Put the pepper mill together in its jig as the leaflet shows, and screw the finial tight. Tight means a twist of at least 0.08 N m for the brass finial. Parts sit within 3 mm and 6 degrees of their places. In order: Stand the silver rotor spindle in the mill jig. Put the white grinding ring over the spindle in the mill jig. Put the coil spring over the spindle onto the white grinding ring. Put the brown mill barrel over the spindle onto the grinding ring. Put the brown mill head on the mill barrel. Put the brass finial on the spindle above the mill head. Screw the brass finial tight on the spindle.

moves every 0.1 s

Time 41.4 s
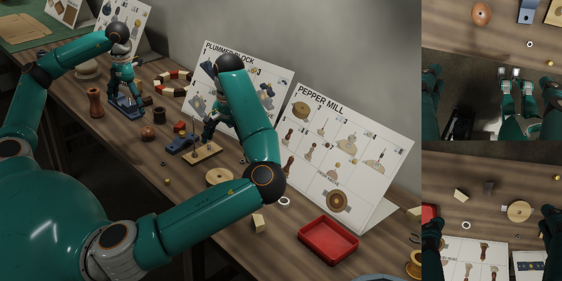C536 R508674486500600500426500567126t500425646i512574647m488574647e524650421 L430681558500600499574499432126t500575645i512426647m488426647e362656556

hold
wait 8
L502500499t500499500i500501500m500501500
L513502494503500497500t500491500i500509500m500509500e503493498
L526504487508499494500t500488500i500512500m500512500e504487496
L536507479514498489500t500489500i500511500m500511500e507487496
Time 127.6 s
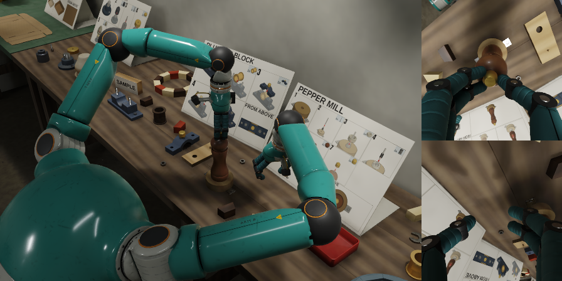C536 R542704496493593535402500480044t500469646i512530647m488530647e549660402 L505684519500600500493500600013t500516646i512485647m488487647e432621533

Lt500496498i500503499m500502499
Lt500491497i500507498m500505498
Lt500492497i500507498
L500500500500515500500t500492497m500505498e502512512
L501500501500537499500e504525523
L501500502500550499500t500492497i500508498m500506498
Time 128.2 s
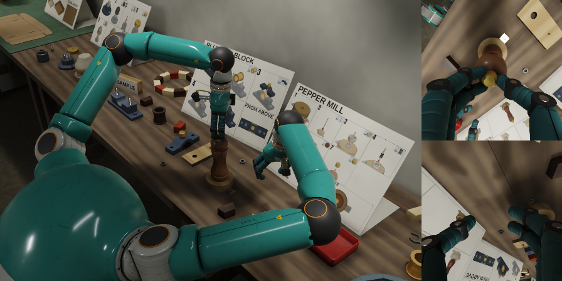C536 R542704496492593535402500480044t500469646i512530647m488530647e549659402 L505684519500600500530500595010t500514645i512485646m488488646e433626538

L501499501500554500500t500491497i500508497m500506498
L501499500500555500500t500490496i500509497m500507498
L501499500500555500500t500489495i500510496m500507497
L500499500500554499500t500488495m500508497
L500499500500555499500e502506504
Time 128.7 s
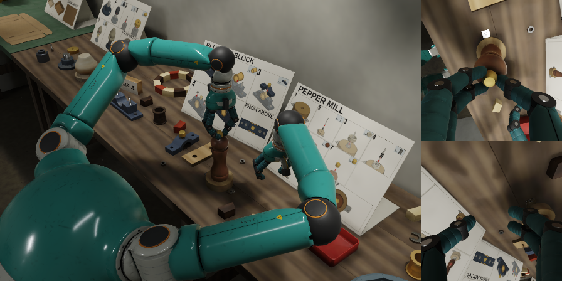C536 R542704496493593535402500480044t500469646i512530647m488530647e549660402 L506684518501600500597499524009t500513645i512486646m488489646e435634543

L500499500500556500500e502504502
L501499499500556500500
L501500499500555500500
L500500499500555500500e503507503
L499499499500555500500
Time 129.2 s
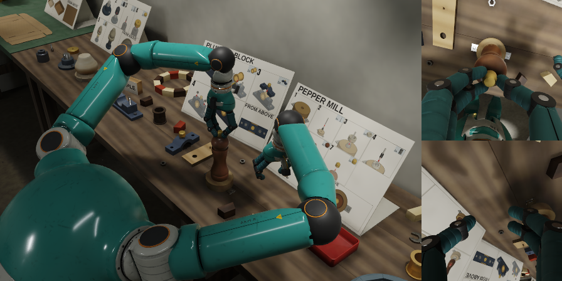C536 R542704496493593535402500480044t500469646i512530647m488530647e549659402 L506684518500600501569500428009t500513645i512486646m488489646e436637545

L500499499500555500500
L500500500500540500500
L500500500500518500500
Lt500491496m500506498
Lt500493497i500508497m500504498
hold
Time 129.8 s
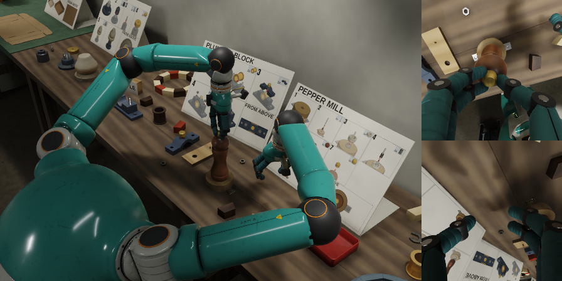C536 R542704496492593535402500480044t500469646i512530647m488530647e549659402 L506684518500600501529501404009t500514645i512486646m488489646e437640546

L500499500500505500500t500487494i500512495m500508496
L500499500500513500500t500484492i500514494m500511495
L500499500499517500500t500482492i500515494m500512496
L500499500500518500500t500480491i500517493m500513495
L500499500500518500500t500478489i500519492m500515494e500500500
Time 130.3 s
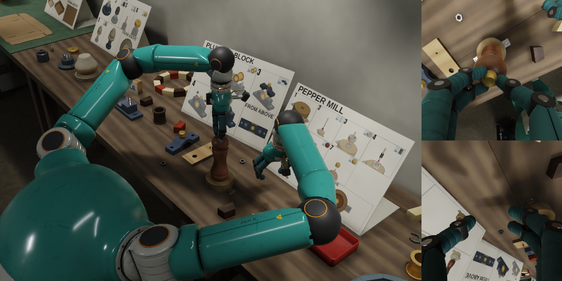C536 R542704496492593535402500480044t500469646i512530647m488530647e549659402 L506684518500600500507500400008t500513645i512486646m488489646e438642547

L500499500500519500500t500480490i500518492m500514494
L500499500500518500500t500483492i500516493m500512495
L500500500500518500500t500481490i500518492m500513494
L499500500500518500500t500479489i500520491m500515493
L499500500500518500500t500481490i500518492m500513494
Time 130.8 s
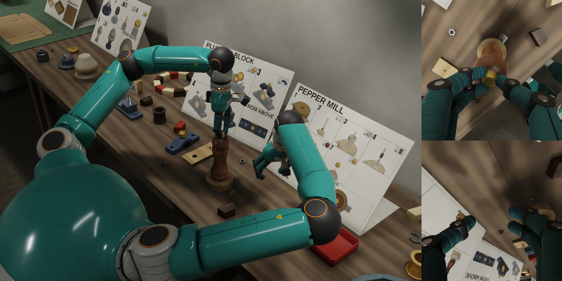C536 R542704496492593535402500480044t500469646i512530647m488530647e549659402 L505684518500600500472501404007t500512645i512486646m488490646e438643547

L500499500500518500500t500485493i500515494m500510496
L500499500500518500500t500484492i500516493
L500500500500519500500t500481490i500518492m500512495
L500500500500519500500t500479489i500520491m500514494
L500499500500515500500t500478488i500522490
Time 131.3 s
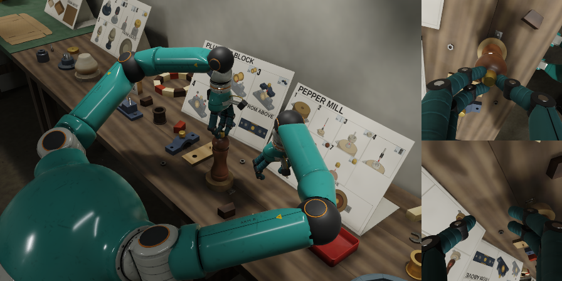C536 R542704496493593535402500480044t500469646i512530647m488530647e549659402 L505684518500600500440501420007t500512645i512485646m488490645e439645548

L500499500500510500500e500498499
L500499499500507500500
L500500500500499500500
hold
hold
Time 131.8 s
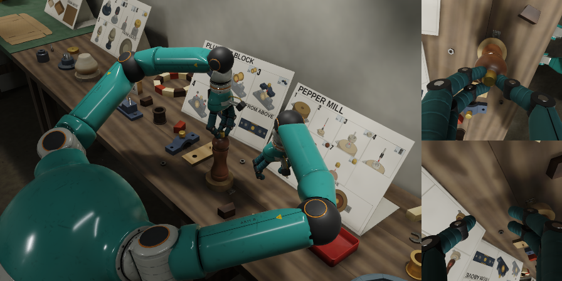C536 R542704496493593535402500480044t500469646i512530647m488530647e549659402 L505684518501600500435501424007t500512645i512485646m488491645e438645548

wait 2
L500499500t500481490i500519491m500511495
Lt500492497i500508497m500505498
L500498500t500501500i500499500m500499500
L500496500
L500487499t500501500i500499500m500498500e500491495
L499477499t500502500i500498500m500498500e499482491
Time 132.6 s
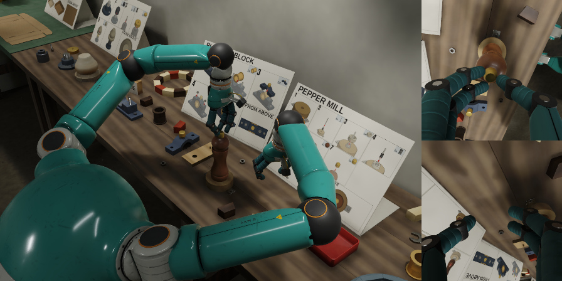C536 R542704497492593535402500480044t500469646i512530647m488530647e549660402 L505680518500600500435501424011t500515645i512483647m488489646e438643547

L493467499t500506500i500494500m500492500e492474490
L485462498t500515500i500486500m500483500e486472491
L471464496t500522500i500479500m500476501e478477498
L460473495i500484500e471485506
L456481495t500511500e468491510
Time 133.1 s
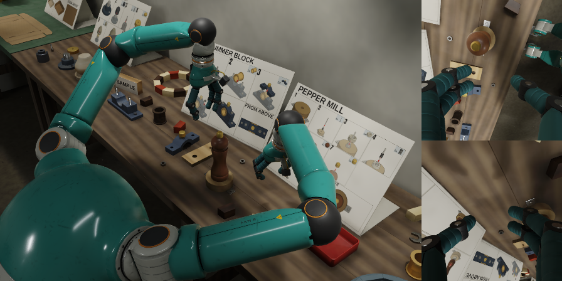C536 R542704496492593535402500480044t500469646i512530647m488530647e549659402 L491663516501600500435501424054t500536645i512464647m488465647e428631545

L459489495m500495500e470495510
L467495496
L477498497
L488500498
L497500499500500501500
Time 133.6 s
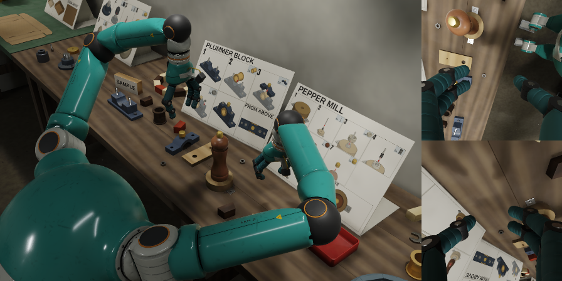C536 R542704496492593535402500480044t500469646i512530647m488530647e549659402 L478661514501600500435501424059t500539645i512462647m488463647e417630549

L500500500
hold
hold
hold
hold
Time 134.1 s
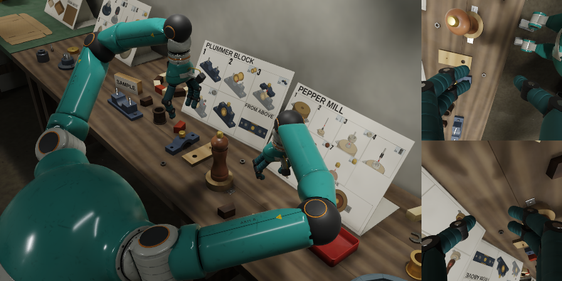C536 R542704496493593535402500480044t500469646i512530647m488530647e549659402 L478661514500600500435500424059t500539645i512462647m488463647e417630549

hold
hold
hold
hold
hold
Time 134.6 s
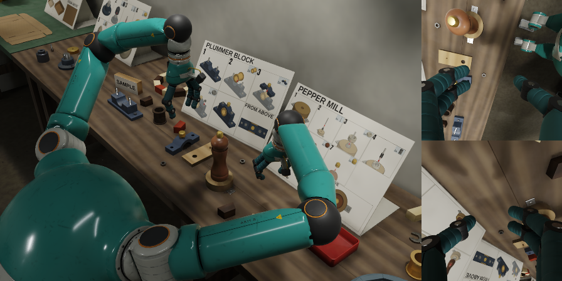C536 R542704496493593535402500480044t500469646i512530647m488530647e549659402 L478661514500600500435500424059t500539645i512462647m488463647e417630549

done
